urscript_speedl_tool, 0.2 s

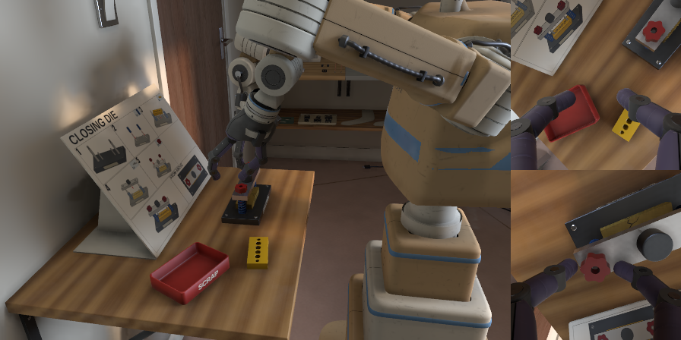R -28 431 956, 0 100 0, -59 0 -81, 35, tips 0 -26 146, 0 25 147. L -63 350 729, -41 88 23, 84 27 47, 40, tips 0 29 146, 0 -28 147. Base. Camera 1301, -2 43 90, 100 4 0

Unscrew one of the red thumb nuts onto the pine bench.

speedl(in_tool([0.001, -0.002, -0.001, 0.00, 0.00, 2.06]), a=5) # right
rq_move(184) # right
set_thumb([0.000, 0.000, 0.000]) # right
set_index([0.000, 0.000, 0.000]) # right
speedl(in_tool([0.000, 0.000, 0.000, 0.00, 0.00, 0.00]), a=5) # left
rq_move(174) # left
set_thumb([0.000, 0.000, 0.000]) # left
set_index([0.000, 0.000, 0.000]) # left
set_base([0.000, 0.000, 0.00])
